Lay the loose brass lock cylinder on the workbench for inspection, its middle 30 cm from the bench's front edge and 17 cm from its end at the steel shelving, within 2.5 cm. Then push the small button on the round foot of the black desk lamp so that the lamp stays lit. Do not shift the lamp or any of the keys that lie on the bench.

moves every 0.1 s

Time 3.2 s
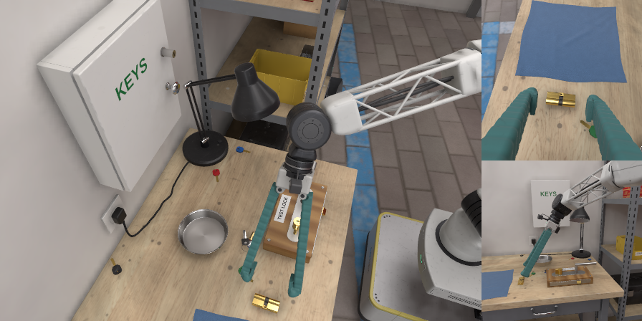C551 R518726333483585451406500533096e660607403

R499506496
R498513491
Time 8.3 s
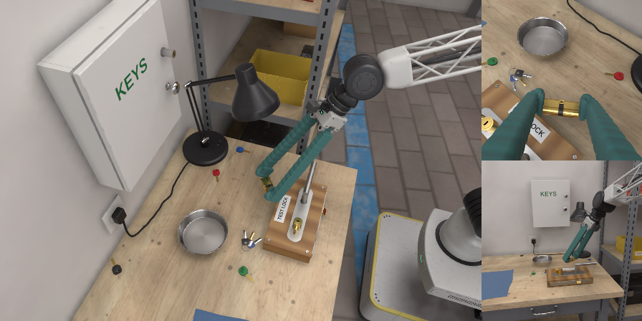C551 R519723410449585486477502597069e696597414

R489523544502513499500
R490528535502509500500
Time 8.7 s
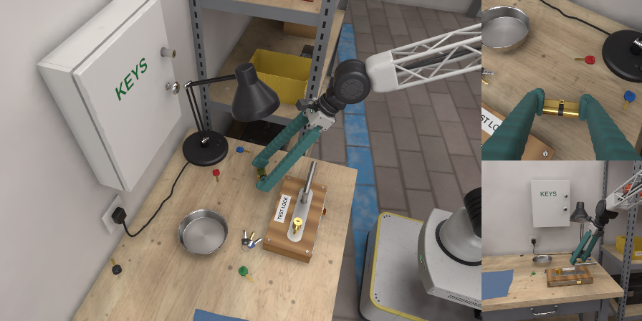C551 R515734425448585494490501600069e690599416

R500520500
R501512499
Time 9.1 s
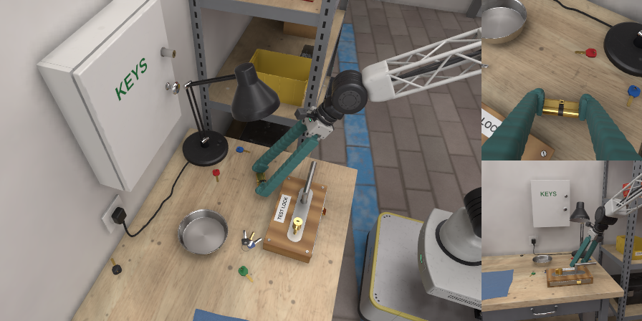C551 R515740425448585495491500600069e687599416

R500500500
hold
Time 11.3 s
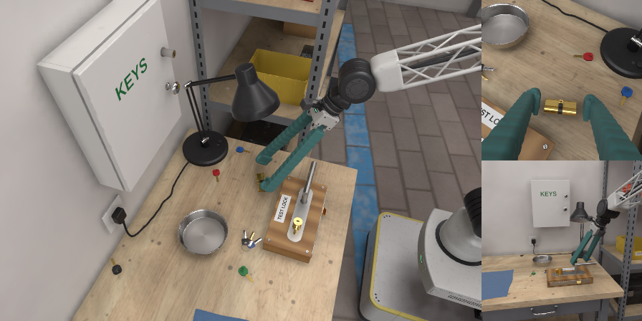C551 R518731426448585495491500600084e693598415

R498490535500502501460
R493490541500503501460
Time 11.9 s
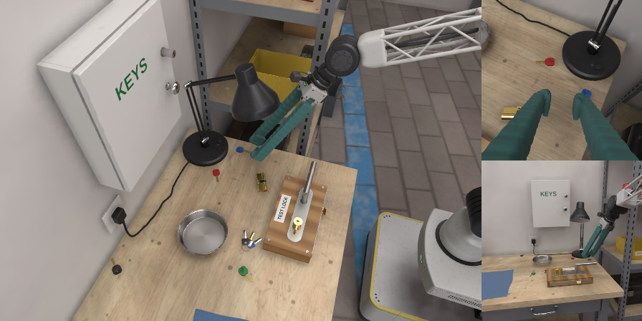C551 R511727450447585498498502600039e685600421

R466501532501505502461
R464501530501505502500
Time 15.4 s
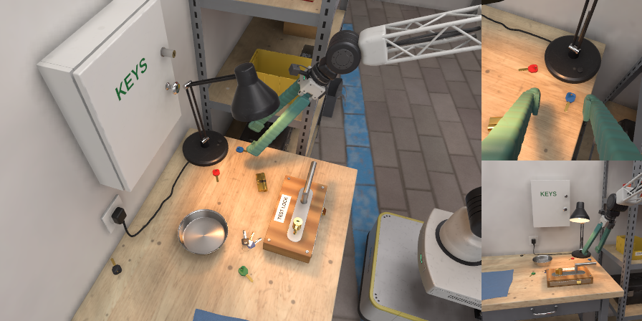C551 R510723456445584505508500600085e687599420

hold
hold
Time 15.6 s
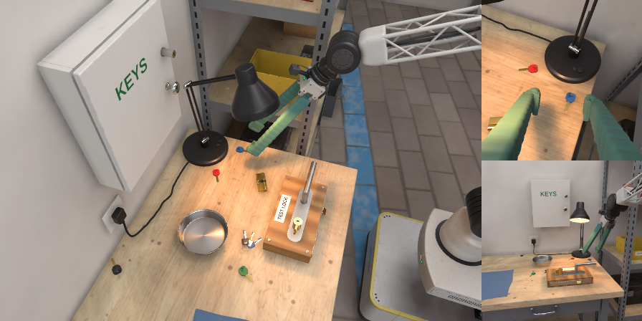C551 R510723456445584505508500600085e687599420

done
